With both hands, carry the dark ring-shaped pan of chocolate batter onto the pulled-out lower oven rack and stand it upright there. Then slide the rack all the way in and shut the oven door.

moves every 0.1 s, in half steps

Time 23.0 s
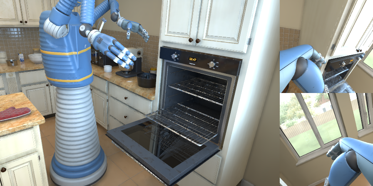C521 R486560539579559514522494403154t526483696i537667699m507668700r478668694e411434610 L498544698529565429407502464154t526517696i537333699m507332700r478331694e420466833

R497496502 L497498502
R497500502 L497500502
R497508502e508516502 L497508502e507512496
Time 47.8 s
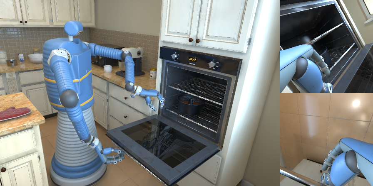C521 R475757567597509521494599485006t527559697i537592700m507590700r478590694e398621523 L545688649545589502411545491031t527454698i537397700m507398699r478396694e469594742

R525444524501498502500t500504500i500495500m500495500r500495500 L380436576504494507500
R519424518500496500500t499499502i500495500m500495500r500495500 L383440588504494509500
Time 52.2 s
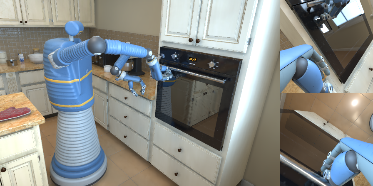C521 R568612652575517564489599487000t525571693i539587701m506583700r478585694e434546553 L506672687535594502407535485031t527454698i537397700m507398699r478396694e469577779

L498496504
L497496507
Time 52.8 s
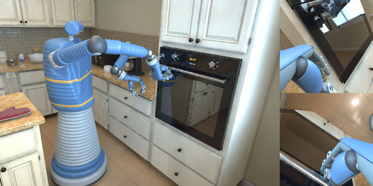C521 R568611652575516564490599487000t526578691i543584699m506582698r478585694e434546553 L506672687535594502407535485031t527454698i537397700m507398699r478396694e469577780

Rt503519491i496484493m501493497
R490504495t502512493i495489495m500495497r500501500 Lt500506500i500494500m500493500r500494500
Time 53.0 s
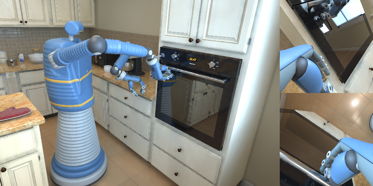C521 R568611653575517564489599487000t525578691i542584699m506582699r478585694e434545554 L506672687535594502407535485031t527454698i537397700m507397699r478396694e469577780

R464518471t500493500i497503500m499509501r499513501 Lt500514500i500486500m500485500r500485500
R433534446t498460505i500528504m498525503r499528501 Lt500521500i500478500m500478500r500483500
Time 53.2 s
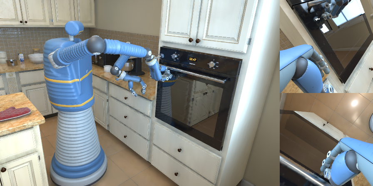C521 R565613650575517564489598486000t525575690i541586699m505586698r478592694e433545552 L506672687535594502407535485050t526463698i537387700m507387699r478386694e469577779

R410548425t499448506i500541504m498539504r500533500 L497496502t500519500i500481500m500482500r500482500
R401550419t499449504i500532502m501536501r501522499 Li500489500m500489500r500488500
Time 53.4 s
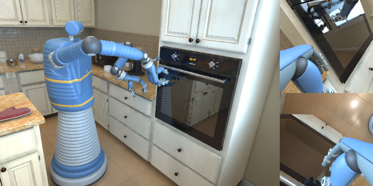C521 R557617643576517563490599486053t524536696i542617703m504613702r478615694e427546545 L506672687535594502407535485076t526476698i537374700m507374699r478375694e469577779

R403550420t500473501i497522498r501516499 Lt500505500
R410548428t501490501i497510498m502510499r500511499
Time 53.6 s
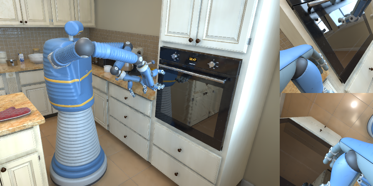C521 R549622635576516563490599487082t524519696i540627702m506627701r478623694e420548537 L506672687535594502407535485080t526478698i537373700m507372699r478371694e469577780

R426540441i498506498m501503499r500508500 L499498503
R444530458t501501501i499501499
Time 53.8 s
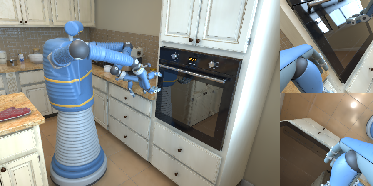C521 R542626630575516564490599487084t525519697i539630701m506628700r478628694e414550531 L506672687535594502407535485080t526478698i537373700m507372699r478371694e469577780

R468516476i499499499
R486506493t501501500
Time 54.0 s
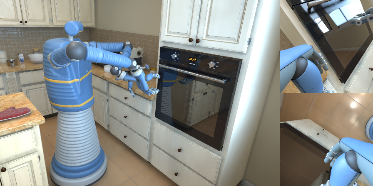C521 R540627628575516564490599487084t525520697i538630700m506628700r478629694e411551528 L506672687535594502407535485080t526478698i537373700m507372699r478371694e469577780

Rt501501500i499499500
Rt501501500
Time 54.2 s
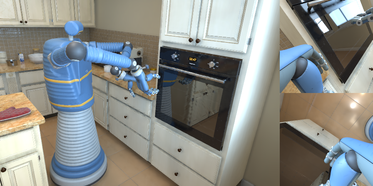C521 R540628628575517564489599487083t525520697i538629700m506628700r478629694e410551528 L506672687535594502407535485080t526478698i537373700m507372699r478371694e469577780

hold
Ri500499500
Rt501502500i500499499
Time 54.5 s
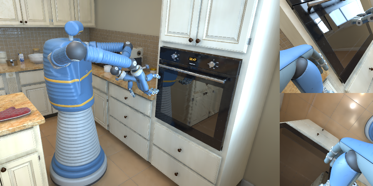C521 R540628628575517564489598486082t526520697i537629700m506628700r478629694e411551528 L506672687535594502407535485080t526478698i537373700m507372699r478371694e469577780

R495496503
R495496503m501500500 L498496501
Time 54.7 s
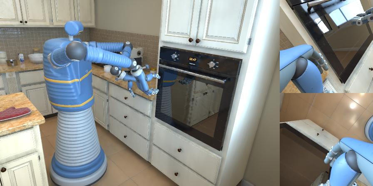C521 R540628628575517564489598486081t526521697i537628700m506628700r478629694e410551528 L506672687535594502407535485080t526478698i537373700m507372699r478371694e469577780

hold
hold
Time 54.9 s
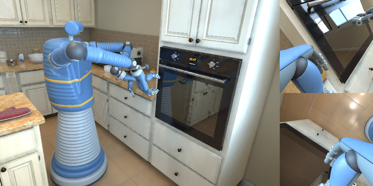C521 R540628628575517564489598486080t526522697i537628699m507628700r478629694e410551528 L506672687535594502407535485080t526478698i537373700m507372699r478371694e469577780

hold
L497498502
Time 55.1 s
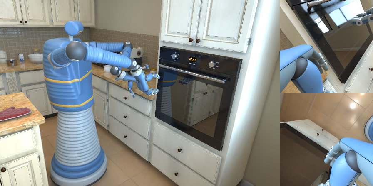C521 R540628628575517564489598486080t526522697i537628699m507628700r478629694e410551528 L506672687535594502407535485080t526478698i537373700m507372699r478371694e469577780

hold
hold
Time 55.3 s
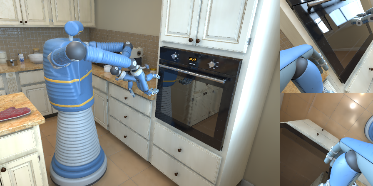C521 R540628628575517564489598486080t526522697i537628699m507628700r478629694e410551528 L506672687535594502407535485080t526478698i537373700m507372699r478371694e469577780

done
